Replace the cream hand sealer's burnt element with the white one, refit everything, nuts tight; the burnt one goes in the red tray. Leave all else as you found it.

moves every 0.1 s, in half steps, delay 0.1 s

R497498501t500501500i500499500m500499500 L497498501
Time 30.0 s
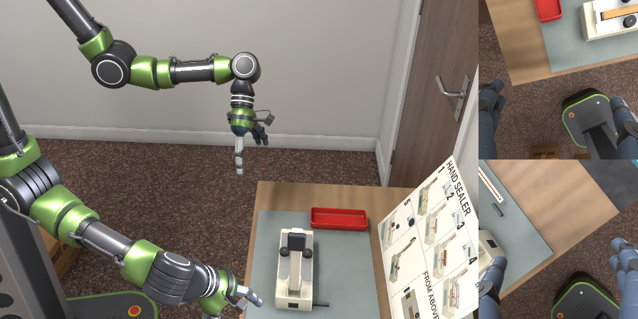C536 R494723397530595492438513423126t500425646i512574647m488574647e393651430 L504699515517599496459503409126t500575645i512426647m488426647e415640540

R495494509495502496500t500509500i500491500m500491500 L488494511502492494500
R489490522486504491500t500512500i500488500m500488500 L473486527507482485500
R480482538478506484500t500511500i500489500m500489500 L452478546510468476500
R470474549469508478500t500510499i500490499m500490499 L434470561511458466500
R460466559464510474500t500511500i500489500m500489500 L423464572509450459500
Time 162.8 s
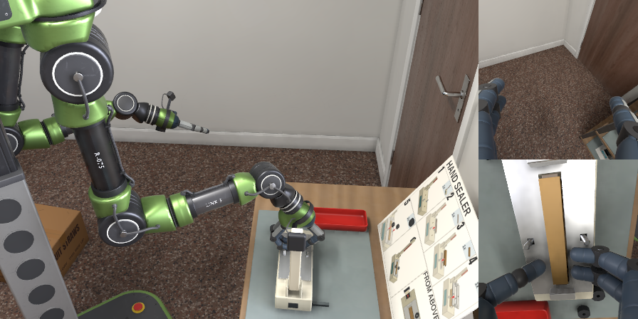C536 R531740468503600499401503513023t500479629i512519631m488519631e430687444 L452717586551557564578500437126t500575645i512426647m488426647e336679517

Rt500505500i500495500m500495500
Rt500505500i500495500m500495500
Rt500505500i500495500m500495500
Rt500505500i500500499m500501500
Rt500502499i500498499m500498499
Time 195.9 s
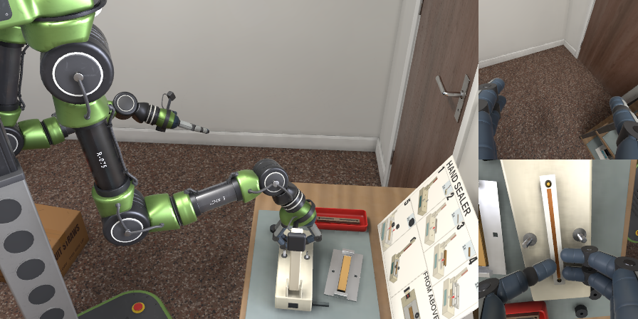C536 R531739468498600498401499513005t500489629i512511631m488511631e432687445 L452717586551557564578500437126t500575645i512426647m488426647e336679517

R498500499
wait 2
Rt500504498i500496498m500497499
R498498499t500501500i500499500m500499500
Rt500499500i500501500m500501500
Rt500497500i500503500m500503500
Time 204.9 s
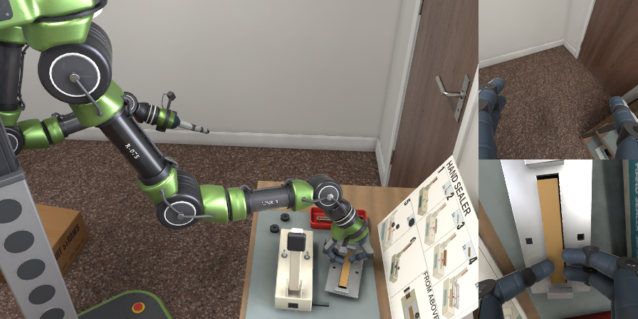C536 R564746463502600499405502530007t500487628i512512630m488512630e461681451 L452717586551557564578500437126t500575645i512426647m488426647e336679517

R496430501
R491430501500498500500
R480438504498496499500
R465450506498494499500
R449466509498492499500
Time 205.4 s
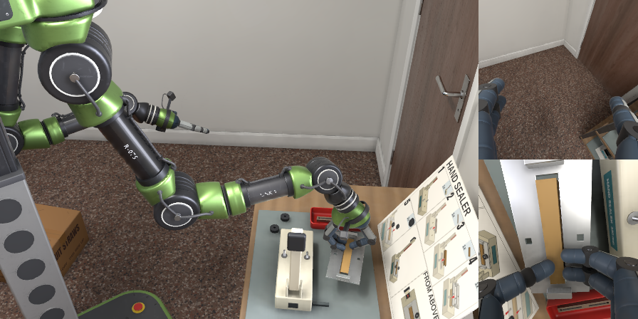C536 R563734463503600499404503529007t500488628i512511630m488511630e460681450 L452717586551557564578500437126t500575645i512426647m488426647e336679517

R438480510500492500500
R434490510500490500500
R432496510498490499500
R432498510498490499500
R432498510498490499500
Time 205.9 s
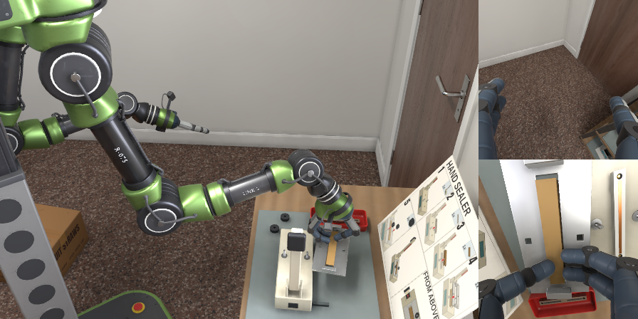C536 R551730465503600498403504523006t500488627i512511630m488511630e447685449 L452717586551557564578500437126t500575645i512426647m488426647e336679517

R431498512500490500500
R431498512500488500500
R430498509500490500500
R432500510498490499500
R443512507498492499500
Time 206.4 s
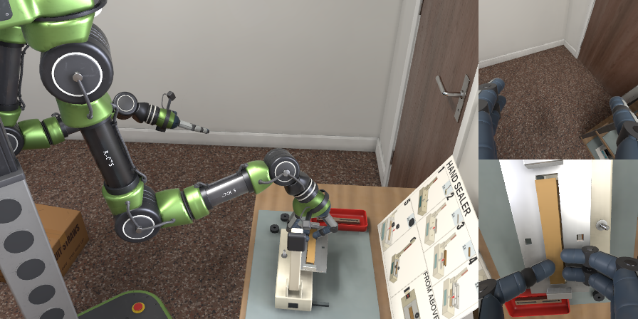C536 R538730467504600498401504516006t500488627i512511630m488511630e435687446 L452717586551557564578500437126t500575645i512426647m488426647e336679517

R458520506
R473518504500496500500
R487510502
hold
hold
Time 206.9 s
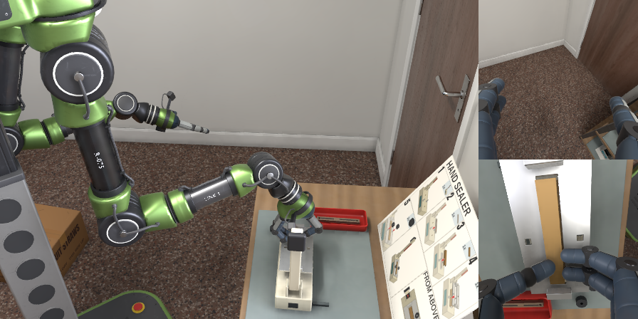C536 R531733468504600497401505512006t500488627i512511630m488511630e430687444 L452717586551557564578500437126t500575645i512426647m488426647e336679517

hold
R496500499499500502500
R494504500
R494508500501500503500
R494512500
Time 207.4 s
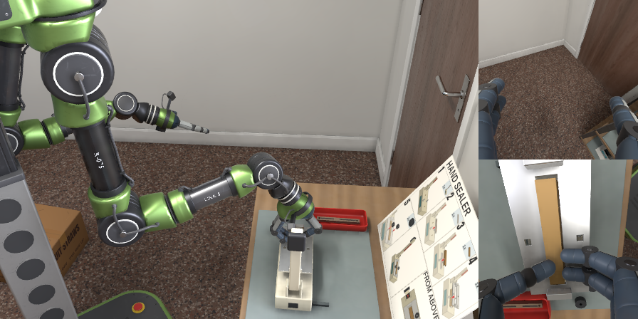C536 R531734468504600497401504512006t500488627i512511630m488511630e430687444 L452717586551557564578500437126t500575645i512426647m488426647e336679517

R496512501
R498514499
R498514499
R498512499
R498508499
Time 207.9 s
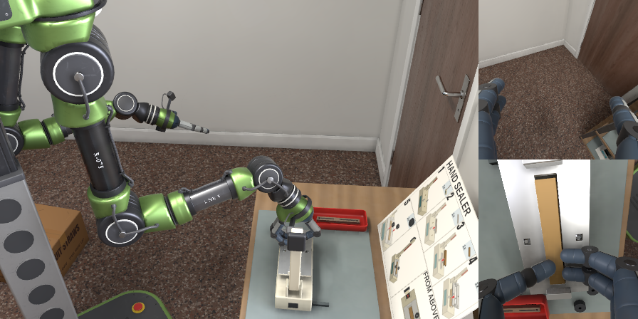C536 R530737468503600498401503512005t500489627i512511630m488511630e429687444 L452717586551557564578500437126t500575645i512426647m488426647e336679517

R498506499
R498506499t500504499i500495499m500496499
R498510499i500497500
R498512499t500496505i500502503m500501503
R498510499t500499505i500499503m500498503
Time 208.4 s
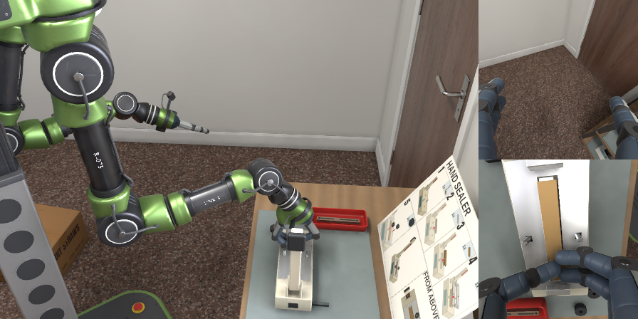C536 R530738468503600498401503512000t500494625i512505628m488506628e429687444 L452717586551557564578500437126t500575645i512426647m488426647e336679517

Rt500501503
Rt500503502
R498500499t500501499i500498499m500498499
Rt500504498i500496498m500496498
Rt500507496i500493497m500494497
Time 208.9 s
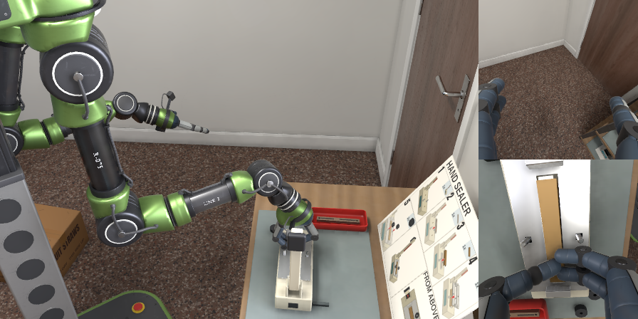C536 R530739468503600498401503512000t500494628i512504630m488504630e429687444 L452717586551557564578500437126t500575645i512426647m488426647e336679517

Ri500494497
hold
Rt500504498i500496498
R500498500t500501499i500499499m500499499
Rt500492501i500508501m500508501
R500496500t500483502i500517501m500517501
Rt500481502i500518501m500519501
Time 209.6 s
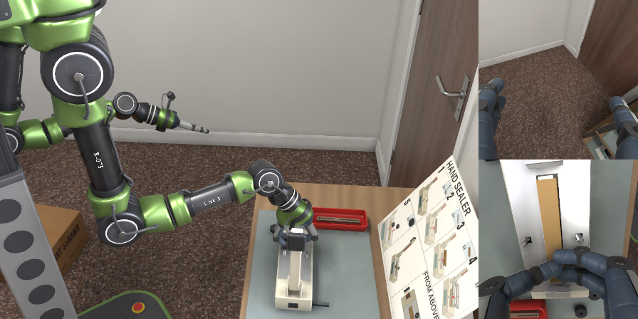C536 R530739468503600498401503512000t500492628i512506630m488506630e430687444 L452717586551557564578500437126t500575645i512426647m488426647e336679517

Rt500485501i500514500
Rt500493500
Rt500498500
hold
hold
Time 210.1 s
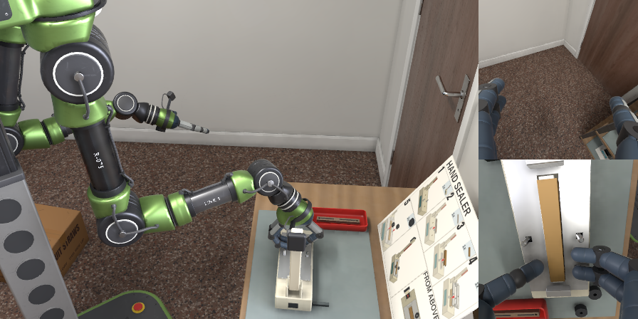C536 R530739468503600498401503512030t500476629i512523630m488523631e430687444 L452717586551557564578500437126t500575645i512426647m488426647e336679517

hold
R498488499
R498472499502500501500
R499458497503500503500
R499450497505500506500
R499458497
hold
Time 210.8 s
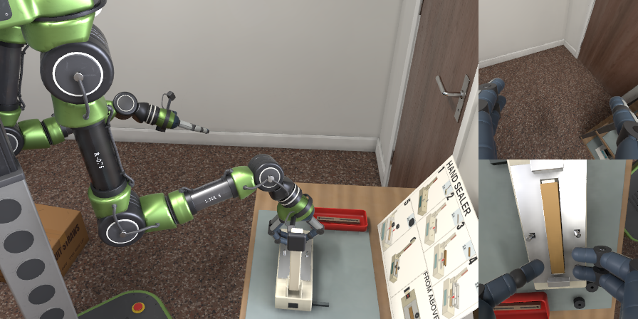C536 R530733468501600500401501512030t500476629i512523630m488523631e431687444 L452717586551557564578500437126t500575645i512426647m488426647e336679517

R498488499
hold
hold
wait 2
L498496499
R498500499e498492499 L498490499e500492500
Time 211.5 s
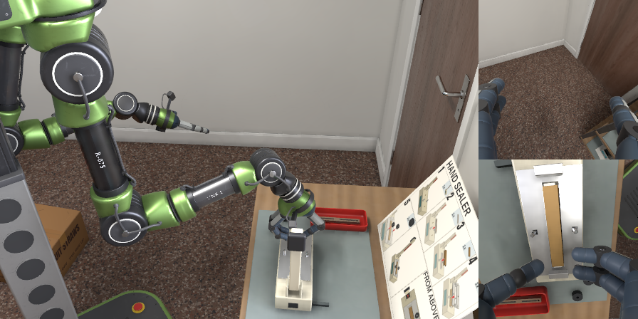C536 R530730468500600500401500512030t500476629i512523630m488523631e431687445 L452717586551557564578500437126t500575645i512426647m488426647e336679517

Re498484499 L498482499e500484500
Re496474499 L498476499e500474500
Re496468499 L498470499e500468500
Re496462499 L498464499e500462500
R498500499e496456499 L498456499e500456500
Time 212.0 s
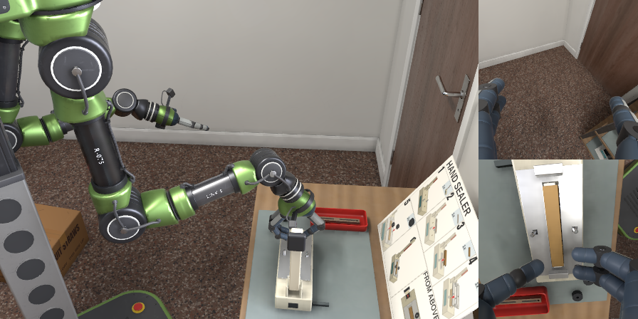C536 R530731468500600500401500512030t500476629i512523630m488523631e431682444 L452713586551557564578500437126t500575645i512426647m488426647e336675517

Re496452499 L498450499e500452500
Re498448499 L498446499e500448500
Re498446499 L498444499e500446500
Re500444500 L498442499e500444500
Re502442501 L498440499e500442500
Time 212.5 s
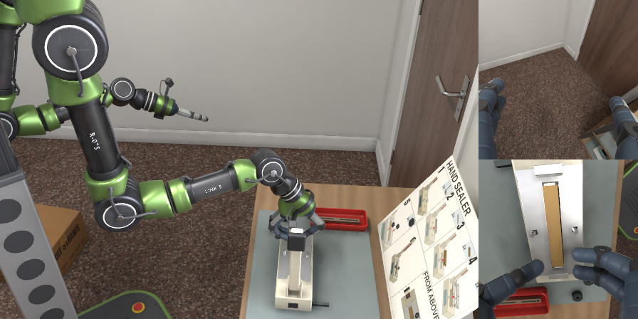C536 R530731468500600500401500512030t500476629i512523630m488523631e430675444 L452704586551557564578500437126t500575645i512426647m488426647e336667517

Re504442501 L498438499e500442500
Re504442501 L498440499e500442500
Re506442502 L498442499e500442500
Re508442502 L498444499e500442500
Re508444502 L498448499e500444500
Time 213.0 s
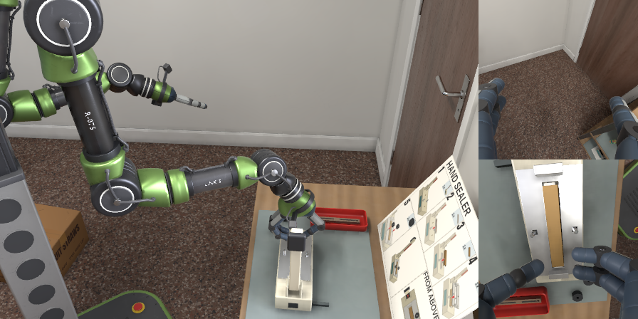C536 R530731468500600500401500512030t500476629i512523630m488523631e431663445 L452692586551557564578500437126t500575645i512426647m488426647e336656517

R498498499e508448502 L498452499e500450500
Re508456502 L498458499e500456500
Re508464502 L499464497e500464500
R498496499e506472502 L499470497e500472500
Re504478501 L498478499e500480500
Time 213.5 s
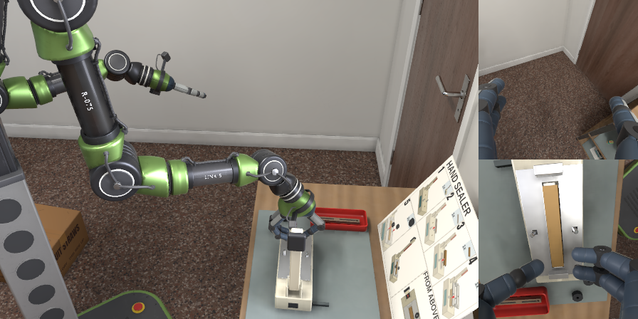C536 R530731468500600500401500512030t500476629i512523630m488523631e433653445 L452683586551557564578500437126t500575645i512426647m488426647e336645517

L498484499
hold
L498496499
hold
hold
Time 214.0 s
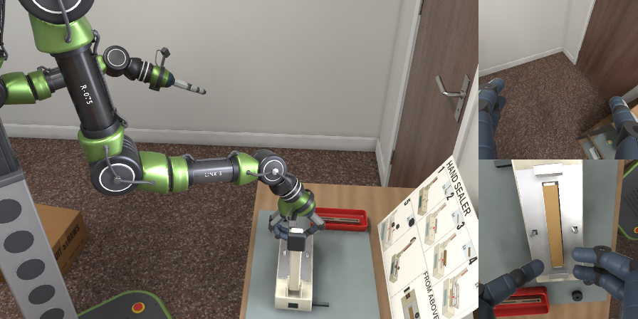C536 R530730468500600500401500512030t500476629i512523631m488523631e433651445 L452681586551557564578500437126t500575645i512426647m488426647e336644517

Ri500500501
Rt500493507i500507507m500507507
Rt500476516i500523516m500523516
Rt500459516i500535516m500535516
Rt500459509i500538509m500538509
hold
Rt500487498i500517498m500517498
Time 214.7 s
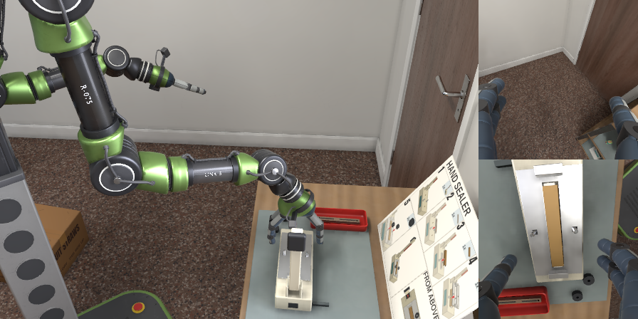C536 R530730468500600500401500512120t500429647i512566648m488566648e433651445 L452681586551557564578500437126t500575645i512426647m488426647e336644517

hold
Rm500504499
R499496504t500504500i500495500m500495500
R497492522t500512500i500488500m500488500
R496486547500502500500t500512500i500488500m500488500
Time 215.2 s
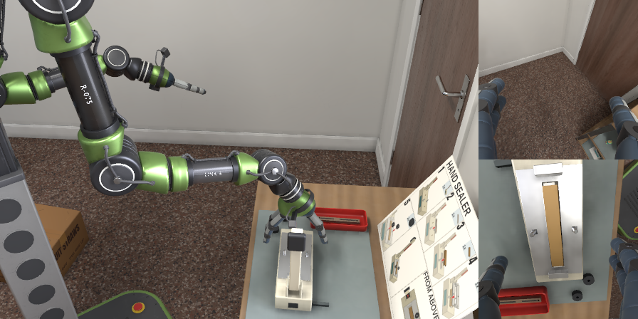C536 R530730469500600500401500512120t500430646i512567647m488567647e434651445 L452681586551557564578500437126t500575645i512426647m488426647e336644517

R491488581500504500500t500511499i500489499m500490499
R488492610t500511500i500489500m500489500
R487496628500504500500t500511500i500489500m500489500
R488498637500504500500t500512500i500488500m500488500
R487502639500506500500t500511500i500488500m500489500
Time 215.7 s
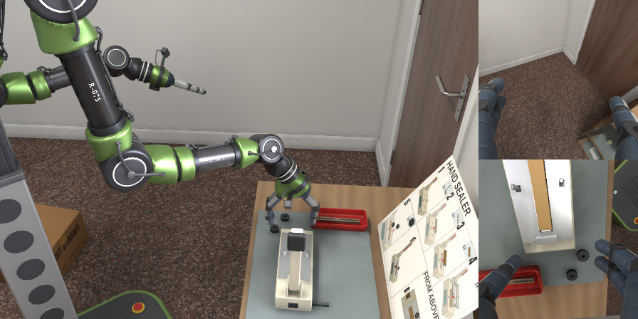C536 R529729489501600500401501515085t500448646i512550647m488550647e439650450 L452681586551557564578500437126t500575645i512426647m488426647e336644517

R488514630t500511500i500488500m500488500
R489540599502504501500t500512500i500488500m500488500
R492564565t500512500i500488500m500488500
R494572532502502501500t500512500i500488500m500488500
R496562513i500493500m500493500
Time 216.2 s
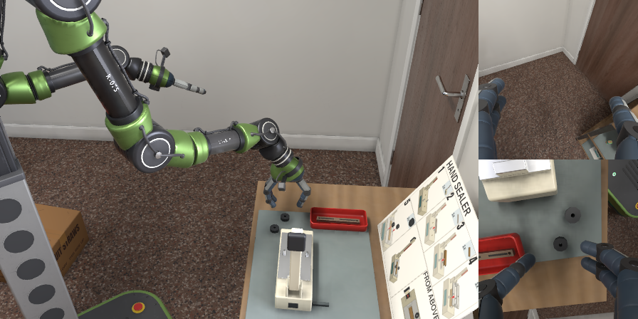C536 R527737508500600500402500517050t500466646i512532647m488533647e448647460 L452681586551557564578500437126t500575645i512426647m488426647e336643517

R497540503t500512497i500491498m500491498
Rt500504500i500496500m500496500
Rt500511497i500491498m500491498
Rt500524491i500481494m500481494
Rt500507498i500495499m500495499
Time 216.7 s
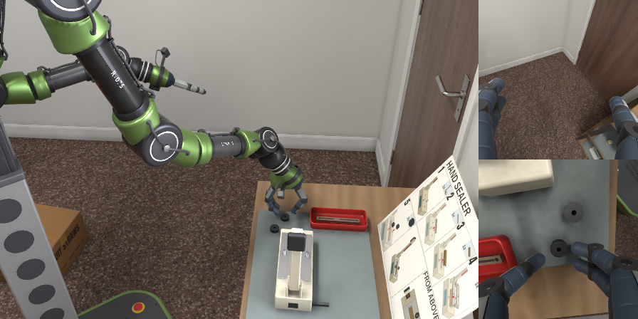C536 R527742508500600500402500518019t500483642i512519644m488519644e451647462 L452681586551557564578500437126t500575645i512426647m488426647e336643517

Rt500491503i500506502m500506502
hold
Rm500507502
hold
hold
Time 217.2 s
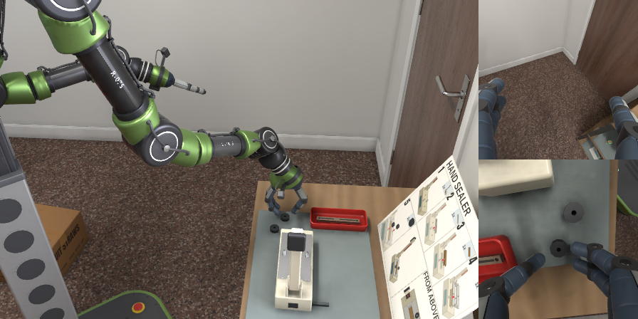C536 R527742508500600500402500518033t500474645i512524646m488525646e451647462 L452681586551557564578500437126t500575645i512426647m488426647e336643517

R500510500
R500526500
R502536501
R501536498
R500524500500500500500
R499514497
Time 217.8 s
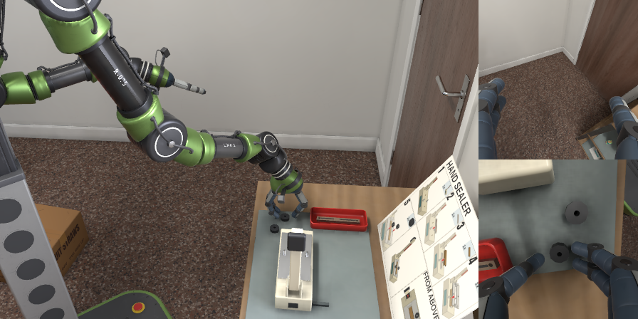C536 R527748508500600500402500518034t500474645i512525646m488525646e454645465 L452681586551557564578500437126t500575645i512426647m488426647e336643517

R498504499
hold
hold
Rt500504500i500496500m500495500
Rt500508500i500493500m500492500
Rt500503500i500498500m500498500
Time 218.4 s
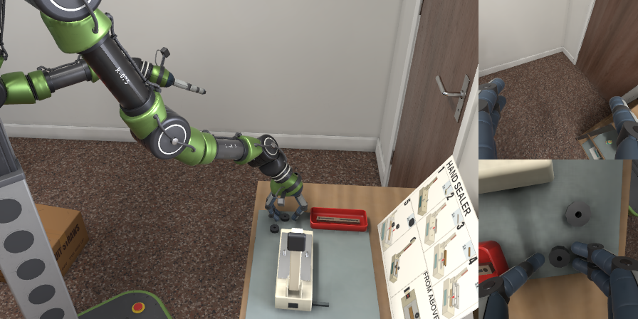C536 R527749508500600500402500518030t500476645i512523646m488523646e455645466 L452681586551557564578500437126t500575645i512426647m488426647e336643517

Rt500502500i500498500m500497500
Rt500504500i500496500m500495500
Rm500495500
Rt500504500i500496500m500495500
Rt500501500i500499500m500499500
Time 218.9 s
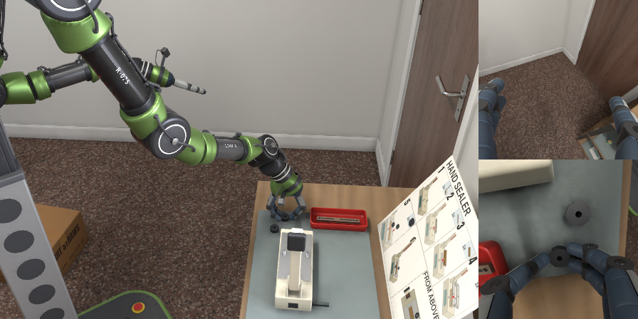C536 R527749508500600500402500518019t500481645i512518647m488517647e455645466 L452681586551557564578500437126t500575645i512426647m488426647e336643517

Rt500505498i500497499m500496499
Rt500509496i500494497m500493497
Rt500511496i500492497m500492497
Rm500492497
Ri500492498m500491497
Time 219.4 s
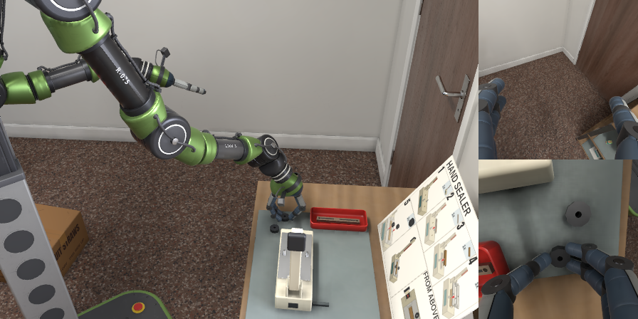C536 R527749508500600500402500518016t500483645i512517646m488516647e455645466 L452681586551557564578500437126t500575645i512426647m488426647e336643517

hold
hold
R500472500
R501442498
R499410496
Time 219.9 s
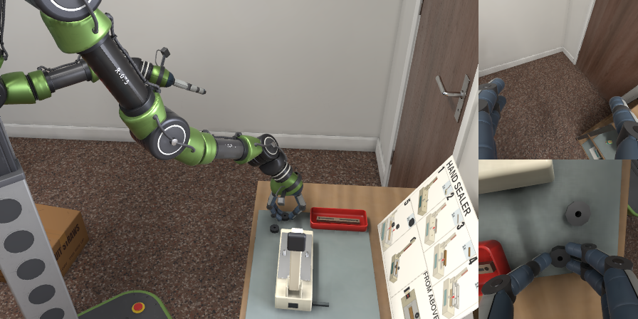C536 R528746508500600500402500518016t500483645i512517646m488516647e453646464 L452681586551557564578500437126t500575645i512426647m488426647e336643517

R500394487500498500500
R506404456500494500500
R515428419500490500500
R524458384499486502500
R530478365500484500500
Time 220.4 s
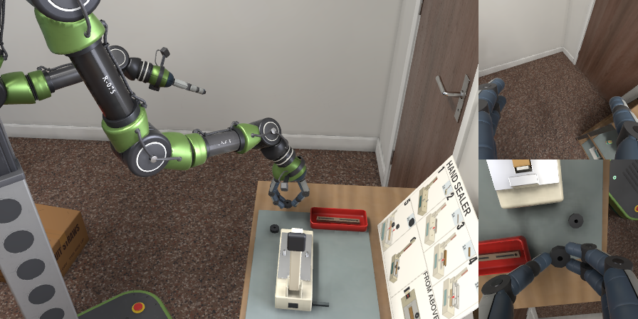C536 R529730499500600500401500513016t500483645i512517646m488516647e444649454 L452681586551557564578500437126t500575645i512426647m488426647e336643517

R531490357500482500500
R532496355500482500500
R529498356498482499500
R529498364499484497500
R523504390499486497500
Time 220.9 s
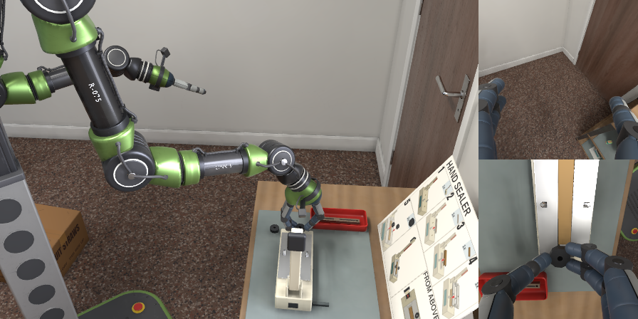C536 R536729471499600500400499501016t500483645i512517646m488516647e439651447 L452681586551557564578500437126t500575645i512426647m488426647e336644517

R516506417499490497500
R509506451
hold
hold
hold
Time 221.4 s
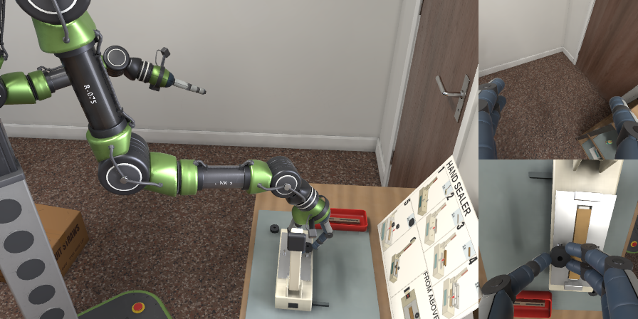C536 R538730461500600500400500497016t500483645i512517646m488516647e439651445 L452681586551557564578500437126t500575645i512426647m488426647e336644517

hold
R498500499
R498504499
R498508499500498500500
R498512499
R498512499
R498514499500500500500
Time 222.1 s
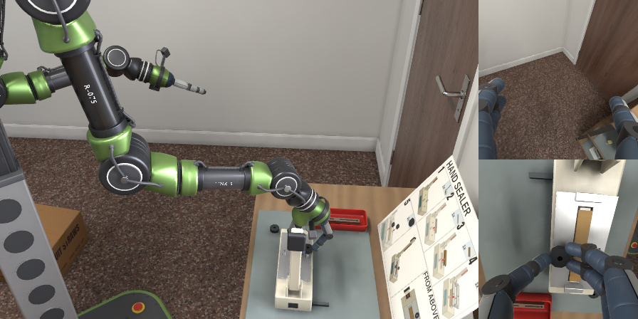C536 R538731461500600500400500496016t500483645i512517646m488516647e439651445 L452681586551557564578500437126t500575645i512426647m488426647e336644517

R498514499
R498514499
hold
hold
hold
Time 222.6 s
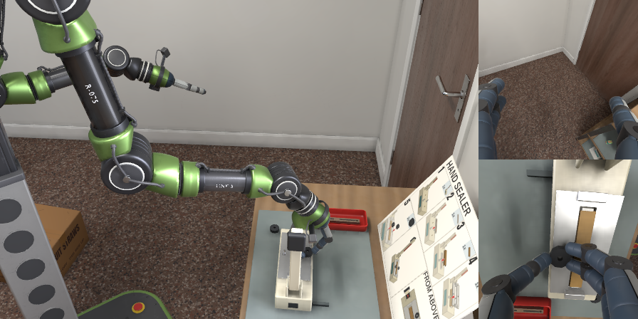C536 R538734461500600500400500496016t500483645i512517646m488516647e440650446 L452681586551557564578500437126t500575645i512426647m488426647e336644517

R498500499
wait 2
R498500499500504500500i500491497
R496500499500512500500
R496500499500540500500
R496500499500570500500
R496500499500596500500
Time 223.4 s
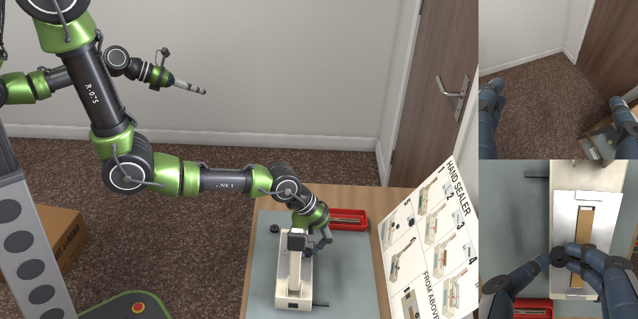C536 R538734460500600500400500507016t500483645i512516646m488516646e441650446 L452681586551557564578500437126t500575645i512426647m488426647e336644517

R496500499500622500500
R496500499498640499500
R496500499499654497500
R496500499496660499500
R496500499496662499500
